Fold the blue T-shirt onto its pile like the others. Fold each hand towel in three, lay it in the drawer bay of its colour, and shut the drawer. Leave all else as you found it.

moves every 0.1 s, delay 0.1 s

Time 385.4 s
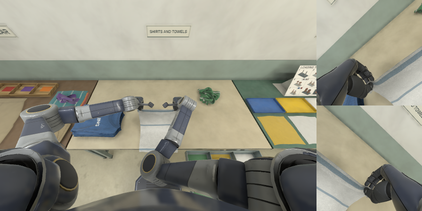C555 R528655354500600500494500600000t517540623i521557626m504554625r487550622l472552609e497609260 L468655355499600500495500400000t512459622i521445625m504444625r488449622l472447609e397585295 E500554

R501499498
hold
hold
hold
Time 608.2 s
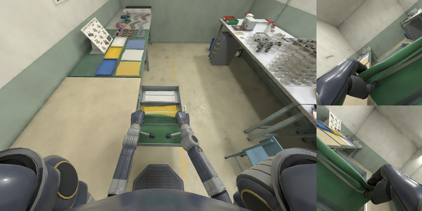C555 R531663342498584555496445584005t512532625i520551626m504552626r487548622l472548610e560628218 L471663343503584555495555417005t520462623i522440625m505444624r487447622l472444609e459626216 E500554

R501525505498500500500 L499525505498500500500
R501525504498501500500 L500526504
R501524502498501500500 L500525502498500501500
R500521494497500500500e500500501 L499522494497500501500
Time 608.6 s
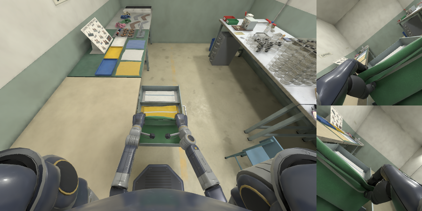C555 R531674344498585552496448585005t512532625i520551626m504552626r487548622l472548610e557630222 L471674345503585552494552415005t520462623i522440625m505444624r487447622l472444609e459628221 E500554

R499519485497500500500e503498494 L498519486497500500500
R500517478498500500500 L499515479498500500500
R500514476498500500500 L499513476498500500500
R499511475497500500500 L499511476497500500500
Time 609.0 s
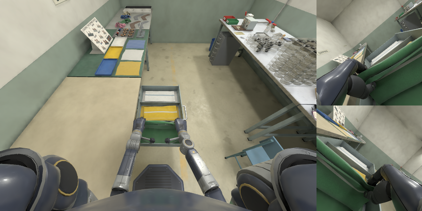C555 R531682338498587549496451587005t512532625i520551626m504552626r487548622l472548610e557629220 L471682339503587549494549413005t520462623i522440625m505444624r487447622l472444609e460627219 E500554

R499509476497500500500 L500510477497500500500
R499508476498500500500 L500508477498500501500
R499507476498500500500 L499508476498500501500
R500506480498500500500 L499506480498500500500
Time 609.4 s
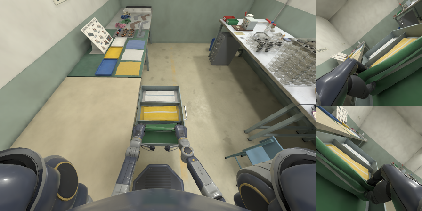C555 R530687327498589546496454589005t512532625i520551626m504552626r487548622l472548610e558626213 L471687328502589546494546411005t520462623i522440625m505444624r487447622l472444609e460624212 E500554

R500505485 L500504486498500500500
R500502492499500500500 L500502492
hold
R500500500
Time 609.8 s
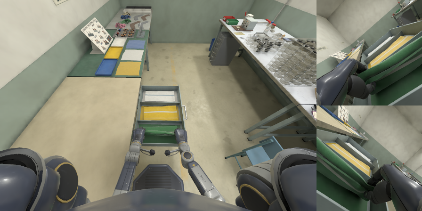C555 R530688322498590544496456590005t512532625i520551626m504552626r487548622l472548610e560624210 L471689323502590544494544410005t520462623i522440625m505444624r487447622l472444609e461622208 E500554

hold
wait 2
R500498503 L500498503
R501496507 L501495508
R502493512501500500500 L501493512501500499500
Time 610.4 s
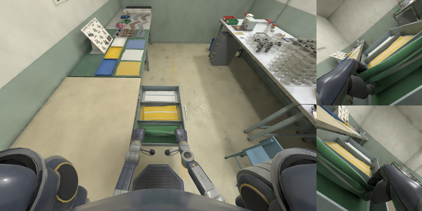C555 R530688323498590544496456590005t512532625i520551626m504552626r487548622l472548610e559624210 L471688324502590544494544410005t520462623i522440625m505444624r487447622l472444609e461622208 E500554

R502490515502501500500 L501492514
R502489516502501500500 L501491515501501500500
R501489516502500499500 L501489516502501500500
R501488515 L500489514502500500500
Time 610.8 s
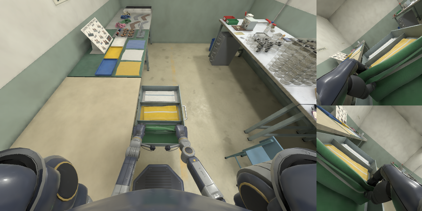C555 R531684329498589546497454589005t512532625i520551626m504552626r487548622l472548610e558626213 L471685330503589545494545411005t520462623i522440625m505444624r487447622l472444609e460624212 E500554

R501487514502500500500 L499489514502500500500
R501487514 L500489513502500500500
R501486514502500500500 L500489513502500499500
R500486513503500500500 L500488513503500499500
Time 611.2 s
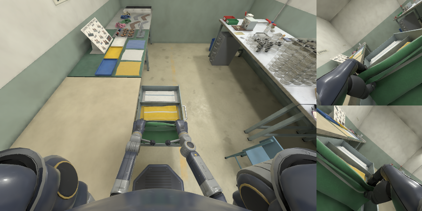C555 R532679336499588548496452588005t512532625i520551626m504552626r487548622l472548610e558628217 L472680337503588548494548412005t520462623i522440625m505444624r487447622l472444609e460626216 E500554

R500487513503500500500 L500488514503500500500
R500490515 L499490515502500500500
R500495517501500500500 L499495515
R500503511 L500504511
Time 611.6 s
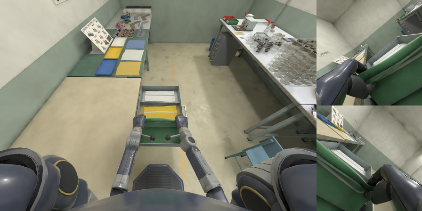C555 R532674343498586551496449586005t512532625i520551626m504552626r487548622l472548610e558629221 L472675343503586551494551414005t520462623i522440625m505444624r487447622l472444609e459628220 E500554

R501509504 L500512505
R501513496 L500513497
R500514489 L499512491
R500514485 L499511488
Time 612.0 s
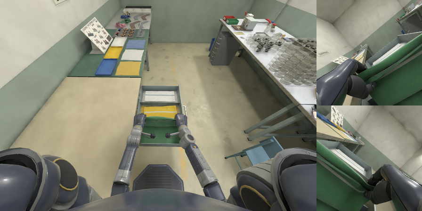C555 R532677345499586551496449586005t512532625i520551626m504552626r487548622l472548610e556630223 L472679346504586551494551414005t520462623i522440625m505444624r487447622l472444609e459629223 E500554

R500512484 L498510487
R500510483 L499509486
R499509482 L499507486
R500509481 L499506486
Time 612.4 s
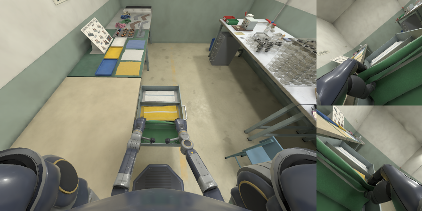C555 R531683339498586551496449586005t512532625i520551626m504552626r487548622l472548610e555629219 L471684341504586551494551414005t520462623i522440625m505444624r487447622l472444609e460628220 E500554

R499509481 L499507486
R500509482 L500507485
R501509483499501500500 L500506485
R500507486 L500506487
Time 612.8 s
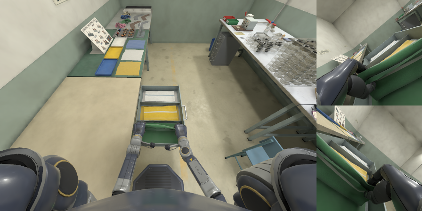C555 R531687331498586551496449586005t512532625i520551626m504552626r487548622l472548610e560627215 L471687335504586551494551414005t520462623i522440625m505444624r487447622l472444609e461626216 E500554

R500505490499500500500 L500504491
R501502495 L500502495
hold
hold
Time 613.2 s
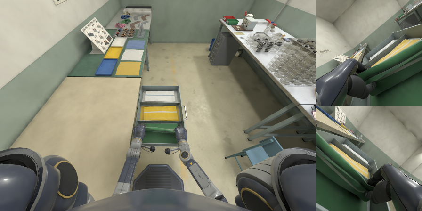C555 R531690326499587550497450586005t512532625i520551626m504552626r487548622l472548610e562626214 L471689331504586551494551414005t520462623i522440625m505444624r487447622l472444609e461625214 E500554

hold
R498501494502500500500 L500502496503500500500
R497502490504500500500 L499504493505500500500
hold
hold
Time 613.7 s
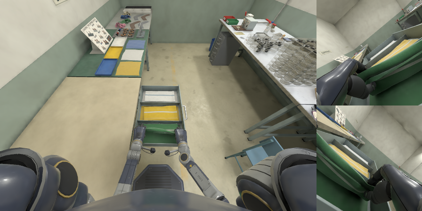C555 R531690324499585553496447585005t512532625i520551626m504552626r487548622l472548610e564625214 L471690329504584554494554416005t520462623i522440625m505444624r487447622l472444609e462624213 E500554

hold
hold
R499499499
Rt505521493i500489496m500494497r500501500l500502500 Lt497489496i499510497m500501500r500499500l500499500
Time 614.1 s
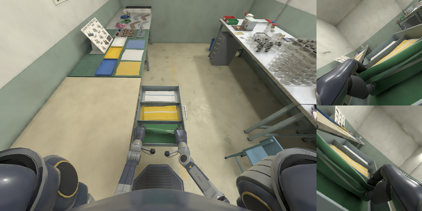C555 R531690324499585553497447585005t512532625i520551626m504552626r487548622l472548610e565625214 L471690329504584555494555416005t520462623i522440625m505444624r487447622l472444609e462624213 E500554

Rt504510496i501501499m500504498r499511501l499510501 Lt496499500i499502499m499495501r500492500l500493500
Rt503496499i501513500m500515500r500515500l498520501 Lt495511501i499493500m499489501r500486500l500490500
Rt503491499i500513499m500512499r500516500l500518500 L500500499t495514502i500491500m500488501r501489500l500487500
Rt502489500i499516499m500513499r501509499l501511499 Lt496514501i500491500m500491500r500491500l500490500
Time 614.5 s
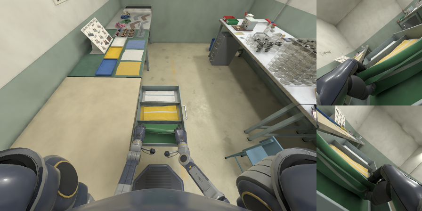C555 R530690324499585553497447585014t514531624i521559626m504562626r487560623l470563611e565625214 L471690329504584555494555416017t517468624i521436625m504436625r487436622l472436609e462624213 E500554

Rm500506499r500508499l502506499 Lt499507500i500495500m500496500r500495500
Rt500498500i500505500m500503500 Lt500502500i500499500m500499500
Ri501500500 Lt500499500
Rt500501500r500501500 Lt500499500
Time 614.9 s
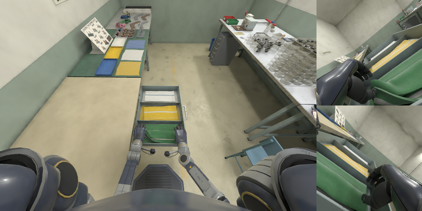C555 R531690324499585553497447585033t515523624i521571625m504570625r487570622l473572609e565625214 L471690329504584555494555416032t515477624i521430625m504430625r487430622l472428609e462624213 E500554

Ri500499500 Ll501499500
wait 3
R501500497498500500500 L500499495499500501500
R501499493495500500500 L499499490497500501500
R501498490492500500500 L500497486494500500500
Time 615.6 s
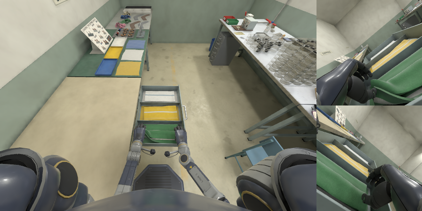C555 R531690323499586551497449586032t515524624i521570625m504570625r487570622l473572609e564625213 L471690328503584553494553416031t515476624i521430625m504430625r487430622l473428609e463624212 E500554

R500496489490499500500 L500496485492500500500
R499493491491500500500 L500495487492500501500
R499491495494500500500 L500494491492500501500
R500493496494499499500e510499500 L500493493492500500500
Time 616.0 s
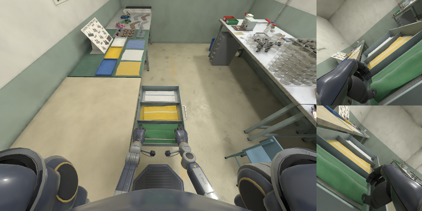C555 R531688319498592539497461592032t515524624i521570625m504570625r487570622l473572609e554623207 L471689322502590543493543410031t515476624i521430625m504430625r487430622l473427609e462621207 E500554

R500494496493499499500 L500493493492500500500
R500491495492500500500 L500490493490500501500
R499486494490500500500 L500485493489500501500
R499484494490500499500 L500482494489500501500
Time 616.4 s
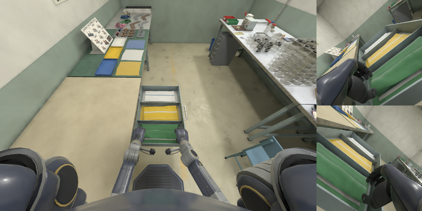C555 R531684317499596529496471596032t515524624i521570625m504570625r487570622l473572609e562622207 L471685318501595530493530405031t515476624i521430625m504430625r487430622l473427609e459620205 E500554

R499482495492500499500 L500481495490500501500
R499481498493500500500 L500480497493500500500
R499481499494500500500 L500479499495500500500
R499481500496500500500 L500479500496500500500
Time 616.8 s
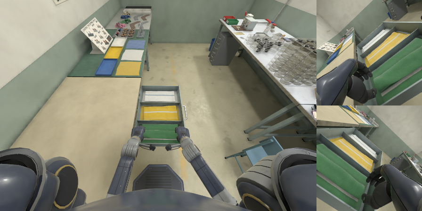C555 R531676315499599517496483598032t515524624i521570625m504570625r487570622l473572609e568623211 L471676316501598517493518402031t515476624i521430625m504430625r487430622l473427609e457621205 E500554

R501480500498500500500 L500480500497500500500
R501480500498500500500 L500481501498500500500
R501481500 L500480501498500500500
R500480501499500500500 L499480501
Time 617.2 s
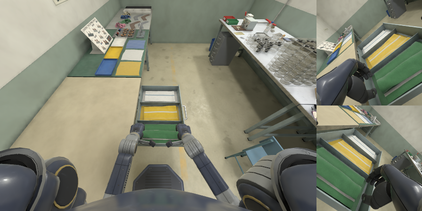C555 R531668315499599513496487599032t515524624i521570625m504570625r487570622l473572609e568623212 L472667316501599513493513401031t515476624i521430625m504430625r487430622l473427609e456622207 E500554

R499479502498500500500 L498480501498500501500
R499479502498500500500 L499480502
R500480502498500499500 L499481502498500500500
R500483503 L500485501
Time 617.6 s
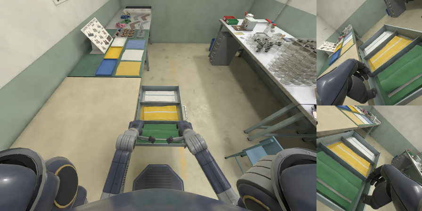C555 R531659315499599510496490599032t515524624i521570625m504570625r487570622l473572609e567625215 L471659317500599511493511401031t515476624i521430625m504430625r487430622l473427609e455624210 E500554

R499488502499500500500 L500489502
R499494501 L500494501
R500498499
hold
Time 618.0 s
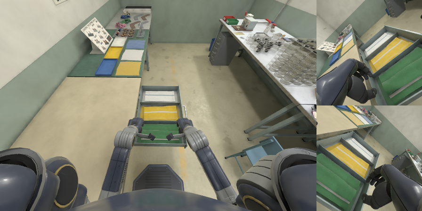C555 R531654316499600509496491599032t515524624i521570625m504570625r487570622l473572609e565627218 L471655317500600510493510401031t515476624i521430625m504430625r487430622l473427609e454626213 E500554

L500500499
R500500500t500503500i500498500m500497500r500497500l500497500 Lt500497500i500504500m500503500r500504500l500503500
R500504504499500500500t500511500i500489500m500489500r500488500l500489500 L501504504499500500500t500489500i500512500m500512500r500512500l500511500
R499508510t500511500i500489500m500489500l500489500 L501508510498499500500t500489500m500512500l500512500
R498514515498501500500t500501500i500499500m500499500r500495500l500495500 L502513515497499500500t500497499i500502499m500501499r500506500l500507500
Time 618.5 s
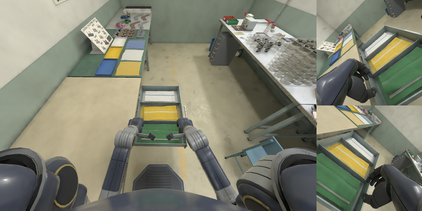C555 R531655317499600508496492600024t515527624i521566625m504566625r487566622l472568610e564627219 L471655318500600509493509401023t515472624i521435626m504434626r487435622l473432610e454626214 E500554

R498519519496502500500t500506498i500497499m500499499r500498500l500497500 L503518518496499500500t501492498i500505498m500502499r500503500l500503500
R499521520496502500500t500502500i500498500m500499500 L502521519496498500500t500499500i500501500m500501500r500501500
R499522519497501500500t500506499i500495499m500497500 L501522519497498500500t500496499i500504500m500503500
R499522517497501500500t501510497i499494498m500496499r500499500 L501523517497499500500t501491497i499506499m500504499
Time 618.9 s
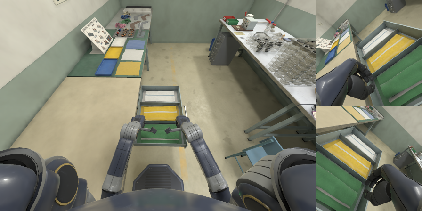C555 R530663325500600503498497600010t515535623i521560625m504561625r487559622l472560610e559631226 L472663326500600503495503400007t515464623i521442625m504440625r487442622l473440610e451631225 E500554

R499523516497502499500t500499501i500499501m500498501 L501524515497499500500t502485495i499509497m500505498
R500525515497502499500t500499500i500501500m501500500 L501524515496498500500t499504502i500498501m500501501
R500526514497501500500t499495502i500502501m500500501 L501524516496498500500t499505502i500499501m500499501
R500525514497501500500t500502500i500498500m500498500 L501525515497499500500t500497499i500503499m500501500
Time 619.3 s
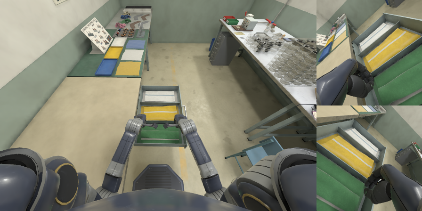C555 R530674332500600498500502600005t516538623i521557625m504558625r487558622l472560610e555633234 L473674333499600497498497400000t516458622i521446624m504444624r487442622l473440610e446633235 E500554

R500525514497501500500t501509498i500495499m500496499 L501525513498500500500t500503501i500498500m500499500
R500525512498500500500t500499501i500500501m500500499 L501525511498500499500
R500525511499500500500i500502501m500501500 L501525509498500499500
R500526507499500500500 L500526506499500500500
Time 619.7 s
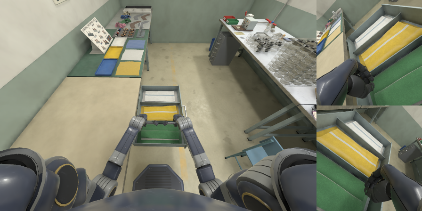C555 R530686338500600493501507600000t516541623i521555625m504556624r487558622l472560610e551634240 L473686339500600492499492400004t515462624i521444625m504443625r487442622l473440610e442634244 E500554

R499526503499500500500 L500527503
R500523500 L500522500500500500500
R500516499 L500516498
R500508499 L499508499
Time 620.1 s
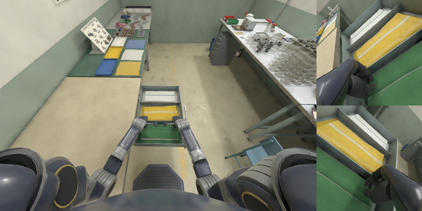C555 R530697340500600491501509600006t515536625i521557626m504557625r487558622l472560610e550634244 L473697341500600491498491400006t515464624i521443625m504443625r487442622l473440610e440633248 E500554

R500502499 L499502499
hold
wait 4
R500500498 L501499499
hold
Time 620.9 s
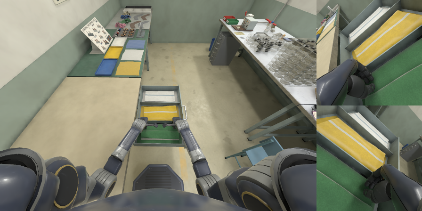C555 R530699340500600491501509600006t515536625i521557626m504557625r487558622l472560610e549634244 L473699341500600491498491400006t515464624i521443625m504443625r487442622l473440610e440634248 E500554

R500499499
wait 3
R500500499 L500500499
R500501499 L500501499
hold
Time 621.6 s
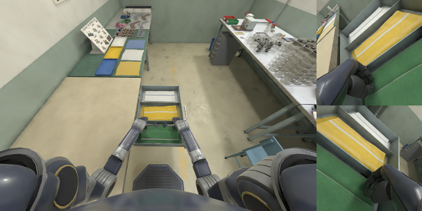C555 R530700340500600491501509600006t515536625i521557626m504557625r487558622l472560610e550634244 L473700341500600491499491400006t515464624i521443625m504443625r487442622l473440610e440634248 E500554

L500500499
R500501499 L500501499
hold
hold
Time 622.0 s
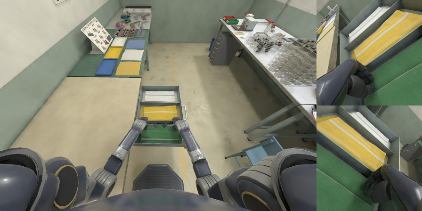C555 R530700340500600491501509600006t515536625i521557626m504557625r487558622l472560610e550634244 L474700341500600491499491400006t515464624i521443625m504443625r487442622l473440610e440634248 E500554

R500500500 L500500499
hold
R500500499
hold
Rm500501501
R500501498 L499501499
R500502496 L499503497
R500502495m499501500 L500503496501500500500
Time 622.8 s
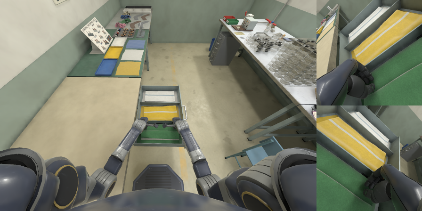C555 R530701340500600492501508600006t515536625i521557626m504557626r487558622l472560610e550634244 L473701341500600491498491400006t515464624i521443625m504443625r487442622l473440610e440634248 E500554

R500501497 L500502497
hold
L500501499
Rt500499500m501500500
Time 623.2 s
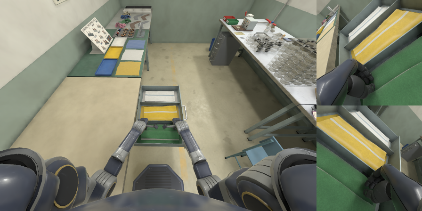C555 R530701339500600492501508600006t515537625i521557626m503558625r487558622l472560610e550634243 L473702340500600492498492400006t515464624i521443625m504443625r487442622l473440610e441634247 E500554

hold
Ri500501499 Lt500500501
hold
Rt499499500
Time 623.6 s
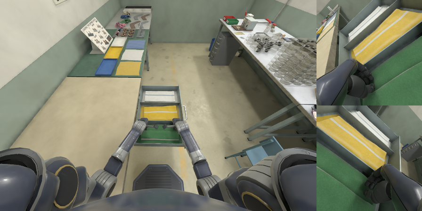C555 R530701339500600491501509600006t515536624i521557625m504558625r487558622l472560610e550634243 L473702340500600492498492400006t515463624i521443625m504443625r487442622l473440610e441634247 E500554

R500500497t499491499i500508500m500508499r500507500l500507500 L500500497t500510500i500492500m500492500r500492500l500493500
R500500492t499480499i500516501m500518499r500515500l501511500 L500500493t500521499i500484500m500484500r500486500l500489500
R500499489t500470498i500522501m500527499r500521500l499519500 L500500489t500532498i500477500m500477500r500482500l500480500
R500499488t501463497i500528500m500532498r500523500l498523500 L500499488t500539496i500467499m500471500r500479500l499476499
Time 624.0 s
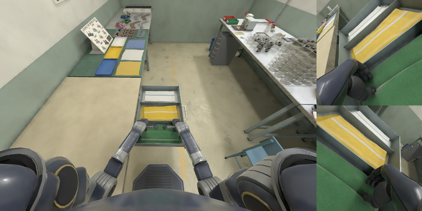C555 R530701337500600491501509600031t514524624i521569625m504570624r487569622l473569610e551634242 L473702338500600492498492400029t515476624i521432625m504432625r487431622l472431610e441634246 E500554

R500499489t501463495i500533497m500531498r500525500l498526496 L500499488t501541494i500461497m501465498r500474500l500477497
R500499489t500479499i500536493m500529497r501524500l501519494 L499499489t501531494i500461491m501460494r500472500l501482494
R499499489t500494501i500527492m500522497r501517499l502510495 L499499489t500508499i501474490m501469493r500481499l501488494
R499499489t500503502i500505498m500516497r500509499l501508496 L500499489t499494503i501487493m500480495l500491495
